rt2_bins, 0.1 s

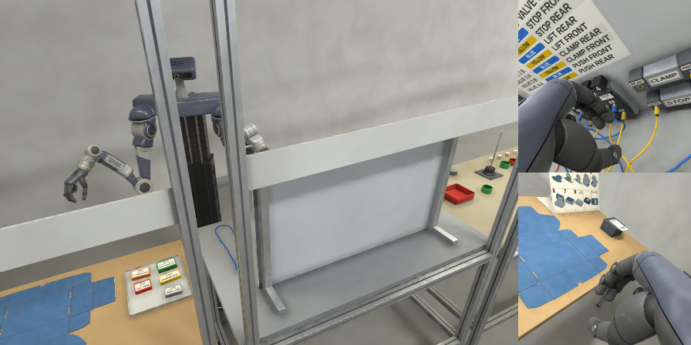R 411 -454 1101, 32 8 -94, 78 -60 21, 28, tips 15 25 124, 24 68 125, 6 68 125, -10 40 66, -21 39 59. L 405 453 1178, 13 16 -98, -62 -75 -21, 27, tips 15 -26 124, 23 -68 125, 6 -68 126, -10 -41 66, -22 -39 60. Base. Camera 1707 467 1917, -88 -5 -48, -3 100 -5

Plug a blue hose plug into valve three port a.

0 128 128 128 128 128 128 182 128 128 128 128 128 128 128 128 128 128 128 128 128 128 128 128 128 128 128 128 128 183 128 128 128 128 128 128 128 128 128 128 128 128 128 128 128 129 121 127
